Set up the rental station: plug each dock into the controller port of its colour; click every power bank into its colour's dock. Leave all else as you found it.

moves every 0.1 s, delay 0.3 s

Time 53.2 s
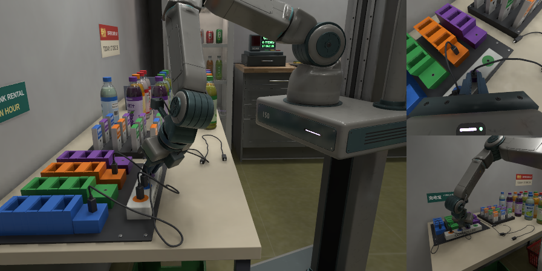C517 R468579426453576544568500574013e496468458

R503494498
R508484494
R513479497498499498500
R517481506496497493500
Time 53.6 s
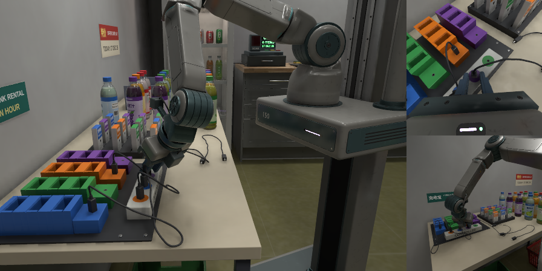C517 R469578426453576544568499574025e496468459

R518485517493495489500e508476538
R520490524490495487500e509477551
R521493527488495487500e512479556
R521495528486496488500e516481558
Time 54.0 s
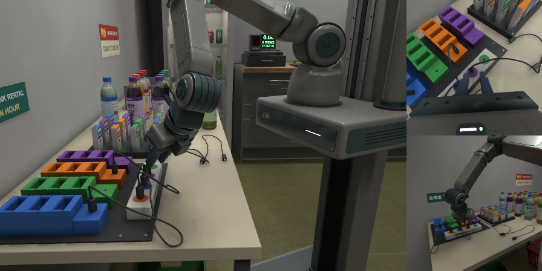C517 R475570427457581539565498576025e500458467

R522498528485498489500e519485559
R522500529485499489500e522489558
R521500528484500490500e525493558
R521501527484502491500e527496557
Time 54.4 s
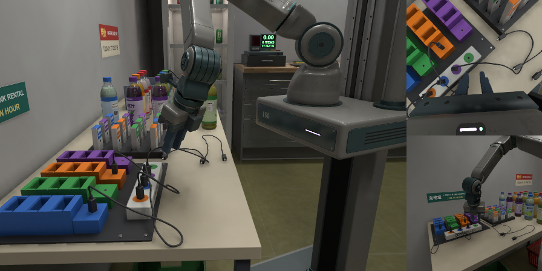C517 R484567438470593520560502580025e506450492

R521501526484503492500e529500554
R520501526484505493500
R519501525484506493500
R518501524484507492500
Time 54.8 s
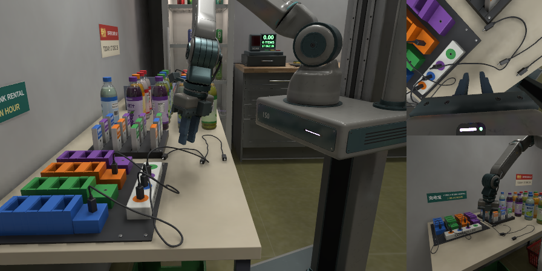C517 R494567450484599497562513578025e518448516

R517501524485508492500e537517549
R517501523486509492500e539523549
R516502521486510492500
R515503520487510492500
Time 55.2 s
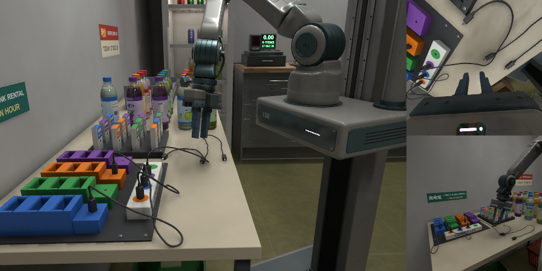C517 R502567461493596474571523567025e534452537

R513504518488510491500
R512506516488510491500
R511508515488511491500
R511509514489511490500
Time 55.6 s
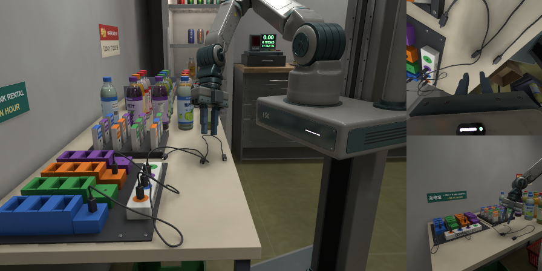C517 R508568470498590456582527550025e551465555

R510510512490511490500
R509512511490511490500
R508513510490511489500
R507513510490511488500
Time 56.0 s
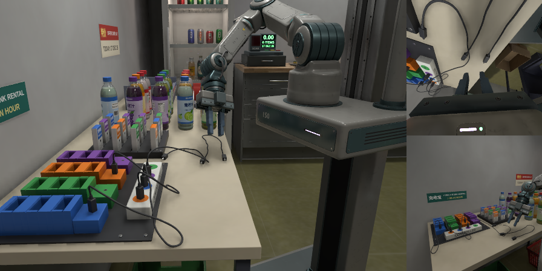C517 R513571476501580440593522531025e566480565

R506513509491510489500
R506513507492509490500
R504510505494507493500
R501505502498503496500
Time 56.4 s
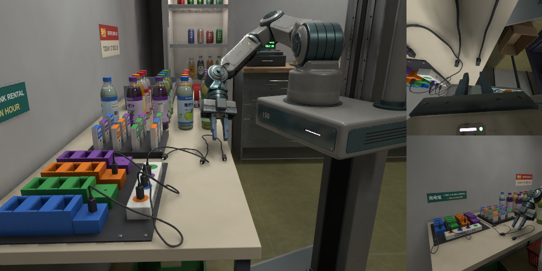C517 R516577481503570428599509513025e576494569

R500501500
hold
hold
R501505489
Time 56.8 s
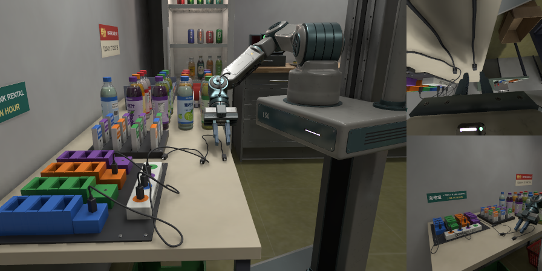C517 R518580482503564424600501504025e578498570

R502511478
R502517479
R501518486
R501511494
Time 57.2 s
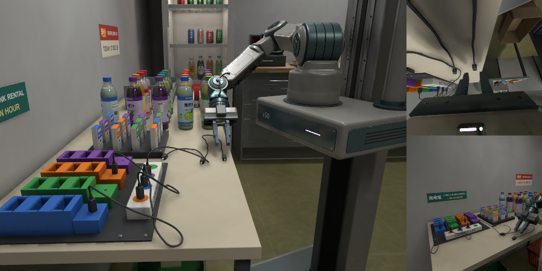C517 R518582479503565424600501505025e575500569

R501504498
hold
R500500500500500500475
hold
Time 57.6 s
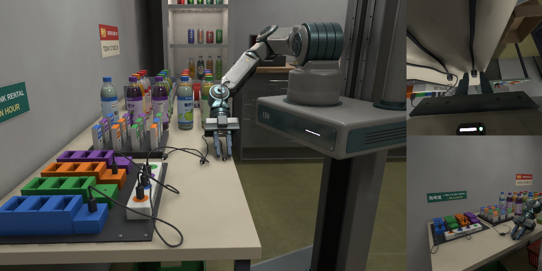C517 R518588474503565424600501505025e571503569

hold
hold
hold
hold
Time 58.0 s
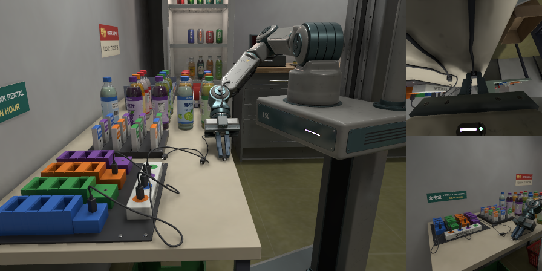C517 R519588474503565424600501505012e571503569

R499489496
R498480490501500501500
R496484476503500501500
R494492461504499501500
R491496451505498501500e423466472
R491497447506499502500
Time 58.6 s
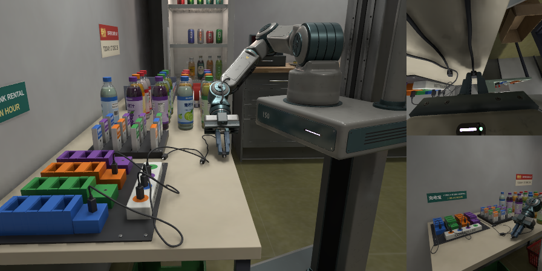C517 R518583471502566425600501504012e565497568

R492497450506499502500
R493496455505499502500
R493496457504499501500
R493497455504499501500
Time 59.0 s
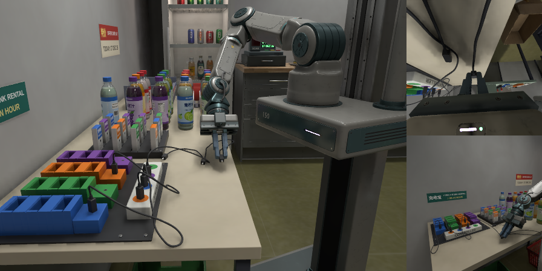C517 R514581450503572430600503507012e530478549

R492497453505499502500
R492496450506499502500
R492496447506498502500
R491496446506498502500
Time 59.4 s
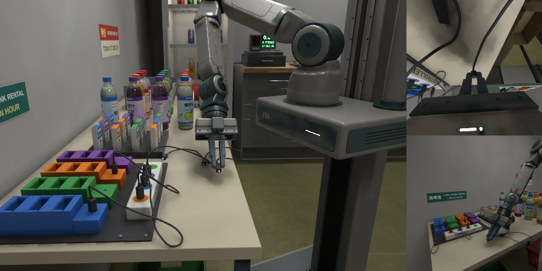C517 R511580431503576435600503509012e507460513

R491496446506499502500
R492496446506499502500
R491495446506498502500
R487492448506498502500
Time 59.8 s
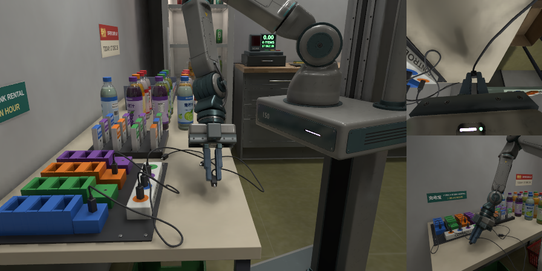C517 R507578408502582442599505511012e504451478

R483490452507499503500
R478486460510498503500
R473481469514497504500e508498477
R468477479516496505500
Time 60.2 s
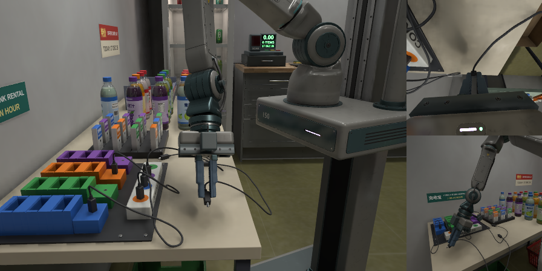C517 R502576385501587450599507514012e508449456

R464475486518496506500
R462474493518496505500
R462476500518496505500
R463481512519496505500
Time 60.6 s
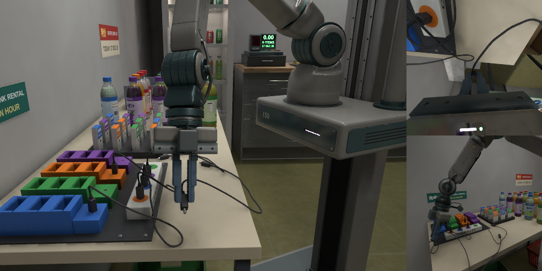C517 R489567373498595470597509521012e510449447

R464487522519496506500
R465493533518496506500
R465497542518495505500e500504493
R466498545519495505500
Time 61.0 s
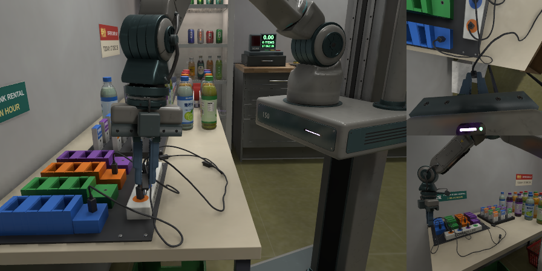C517 R473558374492600497595509529012e511451441

R468500544519496506500
R470504542519496506500
R473509537518496505500
R481521527518496505500
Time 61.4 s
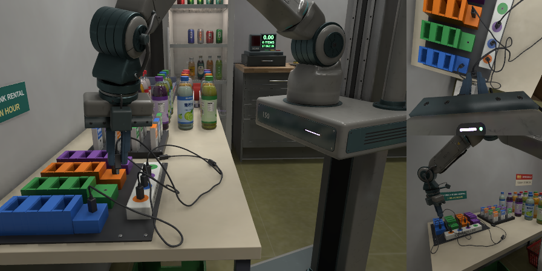C517 R458556392483596523592507538012e510453439

R488531517518496505500
R495533507515496505500
R499528502511497504500
R501516501
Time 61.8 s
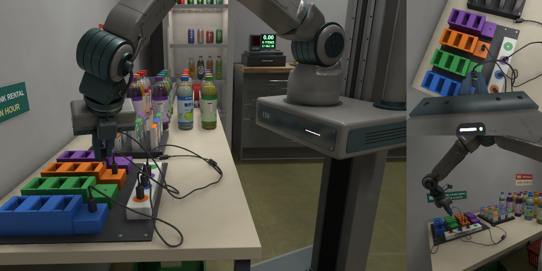C517 R448563407475585547590502544012e508463432

hold
R500500501500500500500
hold
hold
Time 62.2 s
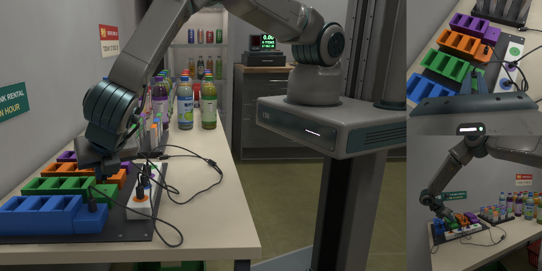C517 R447572408469576557588500548012e508470426

R500507500
R500513501
R500516500
R500514500
